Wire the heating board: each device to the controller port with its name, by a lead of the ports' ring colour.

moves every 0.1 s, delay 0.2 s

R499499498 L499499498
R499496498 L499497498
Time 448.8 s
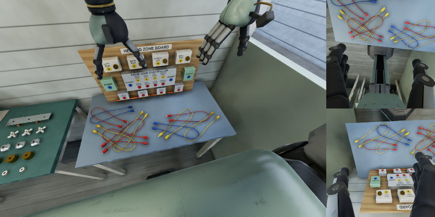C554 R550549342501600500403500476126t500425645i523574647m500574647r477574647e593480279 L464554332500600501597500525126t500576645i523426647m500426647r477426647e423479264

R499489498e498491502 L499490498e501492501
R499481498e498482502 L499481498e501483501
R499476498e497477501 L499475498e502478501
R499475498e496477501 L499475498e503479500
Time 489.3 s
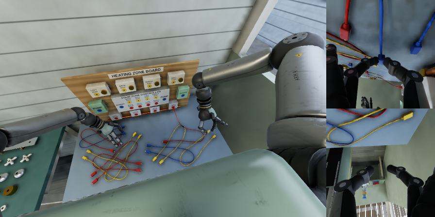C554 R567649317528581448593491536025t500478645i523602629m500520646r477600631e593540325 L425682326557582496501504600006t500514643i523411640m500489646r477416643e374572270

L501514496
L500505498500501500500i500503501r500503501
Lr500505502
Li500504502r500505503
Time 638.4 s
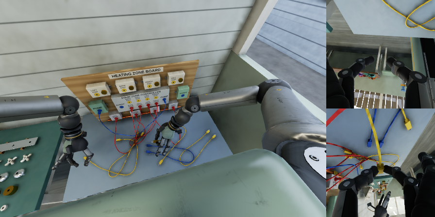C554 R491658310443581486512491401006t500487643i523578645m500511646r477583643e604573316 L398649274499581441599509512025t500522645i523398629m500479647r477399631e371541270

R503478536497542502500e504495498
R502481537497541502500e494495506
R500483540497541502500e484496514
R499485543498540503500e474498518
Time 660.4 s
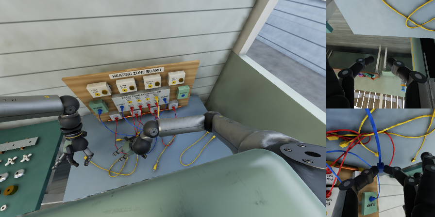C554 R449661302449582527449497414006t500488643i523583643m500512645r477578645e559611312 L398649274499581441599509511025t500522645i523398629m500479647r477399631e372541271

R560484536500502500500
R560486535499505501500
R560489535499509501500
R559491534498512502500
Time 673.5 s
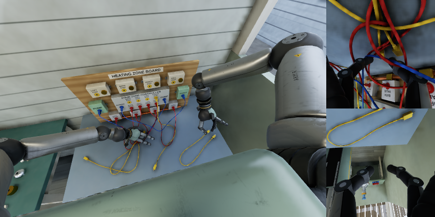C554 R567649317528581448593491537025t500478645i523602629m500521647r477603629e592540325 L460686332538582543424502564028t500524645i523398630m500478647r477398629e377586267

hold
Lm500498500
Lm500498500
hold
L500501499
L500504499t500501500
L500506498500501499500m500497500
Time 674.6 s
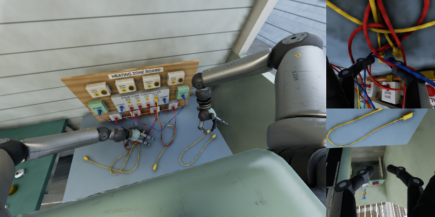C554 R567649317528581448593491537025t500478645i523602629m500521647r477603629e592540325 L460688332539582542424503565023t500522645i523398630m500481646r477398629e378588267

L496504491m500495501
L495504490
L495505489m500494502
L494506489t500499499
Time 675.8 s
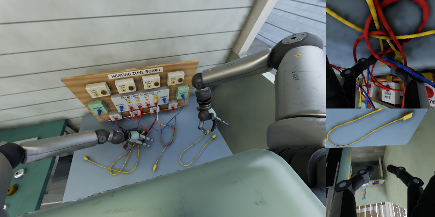C554 R567649316528581448593491537025t500478645i523602629m500521647r477603629e592540325 L459689330540581543424503565016t500519645i523398630m500485646r477398629e376588264

Lm500505500
hold
Lm500505500
Lm500506500
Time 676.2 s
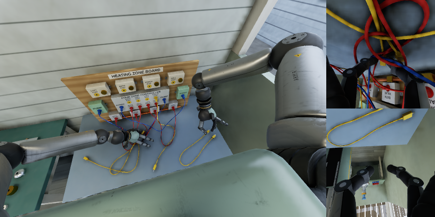C554 R567649317528581448593491537025t500478645i523602629m500521647r477603629e592540325 L459689330540581543424503565014t500520645i523398630m500488647r477398629e376588264

hold
Lm500507499
Lm500508499
Lm500508499
Lt500487495i500501501m500520490r500501501
Lt500471486i500504503m500540471r500504504
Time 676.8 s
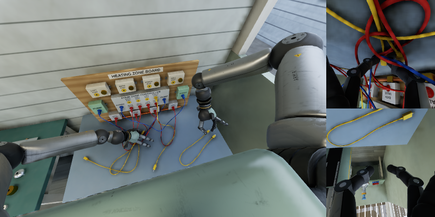C554 R567649317528581448593491537025t500478645i523602629m500521647r477603629e592540325 L459689330540581543424503565011t500521646i523398630m500492649r477398629e376588265

Lt500459475i500506505m500551449r500506505
Lt500459474i500506505m500551447r500507506
Li500506505r500507506
Lt500461475i500506505r500505504
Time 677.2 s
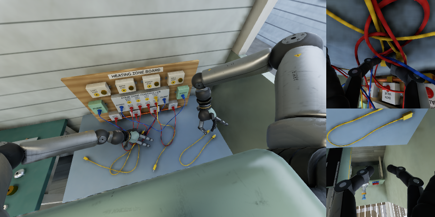C554 R567649317528581448593491537025t500478645i523602629m500521647r477603629e592540325 L459689330540581543424503565006t500518644i523402633m500494648r477403634e376588264

Li500507505r500504503
Lr500503502
L497503495
L498498497
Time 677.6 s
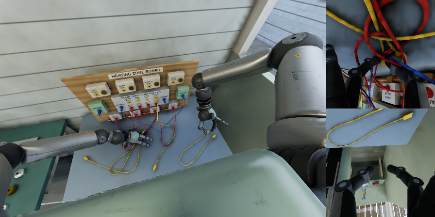C554 R567649317528581448593491537025t500478645i523602629m500521647r477603629e592540325 L459689330540581543424503565006t500518644i523410639m500494648r477409639e376588264

L500491500r500501501
L501485503t500466478m500546453r500502501
L502478505
R500499499 L501474502m500546452r500500499
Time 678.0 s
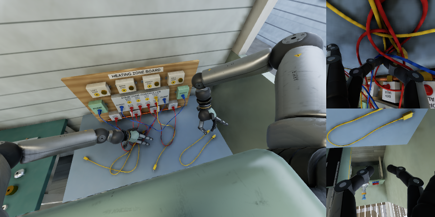C554 R567649317528581448593491537025t500478645i523602629m500521647r477603629e592540326 L459687330539582542424503565000t500514643i523414642m500499645r477411640e376587265

L500474498
L499476495e493486499
L499483493
L499491495
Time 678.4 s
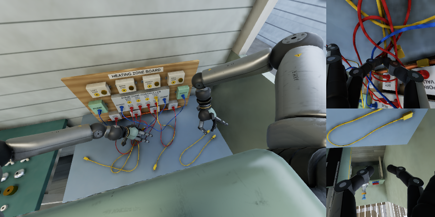C554 R567649317528581448593491537025t500478645i523602629m500521647r477603629e592540325 L459676330539582542424503565000t500513643i523414642m500499645r477416643e373582264

hold
hold
hold
hold
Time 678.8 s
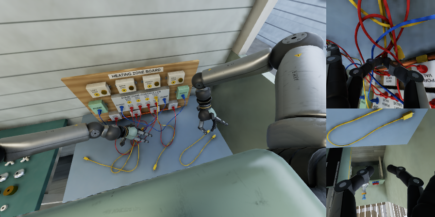C554 R567649317528581448593491537025t500478645i523602629m500521647r477603629e592540325 L459673329540582542424503565000t500513643i523414642m500499645r477416643e372579264

hold
L500507501500498500500
L501516504500496500500
L501521507500493500500
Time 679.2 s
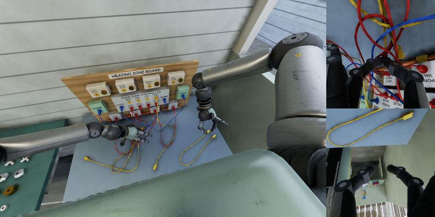C554 R567649317528581448593491537025t500478645i523602629m500521647r477603629e592540325 L459673329539582542424503565000t500513643i523414642m500499645r477416643e372579264

L502521509501491500500
L503519511501491500500
L503515512500491500500
L502511510500493501500
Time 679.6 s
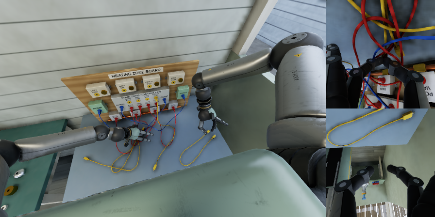C554 R567649317528581448593491537025t500478645i523602629m500521647r477603629e592540325 L460682333535581547417503556000t500513643i523414642m500499645r477416643e375585265

L502508506500495500500
L501504503500497500500
hold
hold
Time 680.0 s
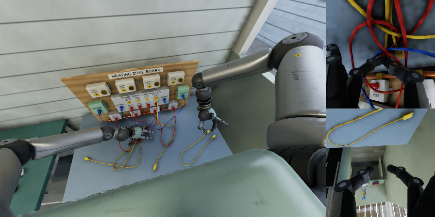C554 R567649317528581448593491537025t500478645i523602629m500521647r477603629e592540325 L461687337530582549412503548000t500513643i523414642m500499645r477416643e380590268

L499499499
hold
hold
hold
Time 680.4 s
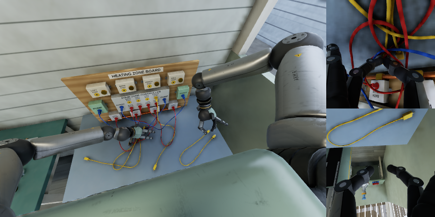C554 R567649317528581448593491537025t500478645i523602629m500521647r477603629e592540325 L461687337530582549412503548000t500513643i523414642m500499645r477416643e380591268

L500501499
L500503499i500496498m500546453r500495497
Lt500475486i500493495m500535469
Lt500494497m500506492r500490493
Lt500508502i500490492m500482501r500488491
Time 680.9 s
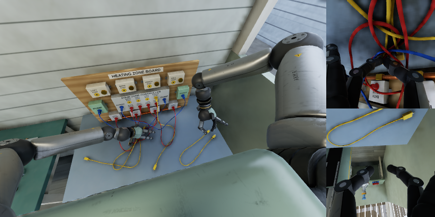C554 R567649317528581448593491537025t500478645i523602629m500521647r477603629e592540325 L461688337530582550412503548000t500514643i523411640m500499645r477414642e380591268

Lt500511503i500491493m500478502r500489492
L500500499t500513503i500491492m500475503r500491493
Lt500511502i500494495m500481502
Lt500508501m500487501
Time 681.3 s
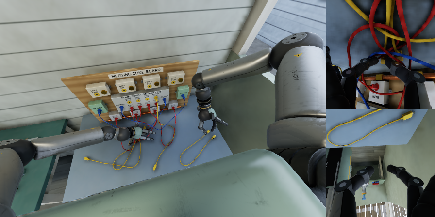C554 R567649317528581448593491537025t500478645i523602629m500521647r477603629e592540325 L461688337529582549412503548017t500519644i523402633m500484646r477405636e381591268

Lr500496497
L500497499m500495501
L500494499m500497501r500496496e499495503
L500494499t500500501m500499501r500497497
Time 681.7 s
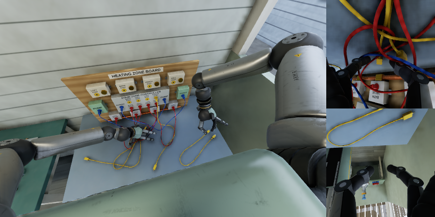C554 R567649317528581448593491537025t500478645i523602629m500521647r477603629e592540325 L461688337530582549412503548038t500527645i523397629m500472646r477401633e381591268

L500495500t500498500m500501500
L500496499t500496499m500503500
Lt500496499m500504500
L500499499m500504500
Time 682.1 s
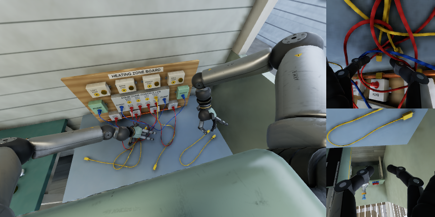C554 R567649317528581448593491537025t500478645i523602629m500521647r477603629e592540325 L461686337530582549412503548037t500527646i523397629m500472647r477398629e380589269

Lm500504500
hold
Lm500502500
hold
